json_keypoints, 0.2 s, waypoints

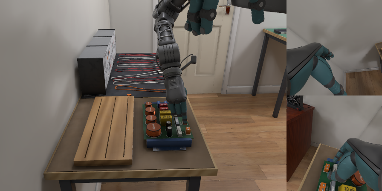R 283 -58 85, -20 16 -97, 55 84 2, 18, tips 15 24 124, 15 70 125, 6 43 74, -10 40 66. L 449 242 459, 0 0 -100, -100 0 0, 96, tips 15 12 123, 21 -106 124, 4 -106 125, -13 -107 122. Base. Camera 702 497 514, -38 -81 -45, -90 43 -1
{"right": {"points": [307.3, -77.5, 200.9, 272.7, -74.2, 84.5, 293.4, -42.6, 85.3], "thumb": [15.0, 23.7, 124.3], "index": [14.9, 69.6, 125.3], "middle": [6.3, 43.4, 73.7], "ring": [-9.9, 40.0, 65.8]}, "left": {"points": [448.8, 242.5, 579.3, 390.8, 242.4, 459.3, 506.8, 242.4, 459.3], "thumb": [15.1, 12.0, 123.1], "index": [21.1, -105.7, 124.2], "middle": [4.0, -106.2, 125.3], "ring": [-12.5, -106.9, 121.5]}, "base": [0.0, 0.0, 0.000]}

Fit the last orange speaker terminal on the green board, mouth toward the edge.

{"right": {"points": [308.1, -110.5, 200.0, 275.5, -95.3, 84.5, 296.4, -73.1, 85.6], "thumb": [15.0, 28.7, 124.3], "index": [14.9, 64.6, 125.3], "middle": [6.1, 43.3, 74.0], "ring": [-9.9, 40.0, 65.9]}, "left": {"points": [448.7, 242.5, 579.3, 390.7, 242.5, 459.3, 506.7, 242.5, 459.3]}, "base": [0.1, 0.1, 0.000]}
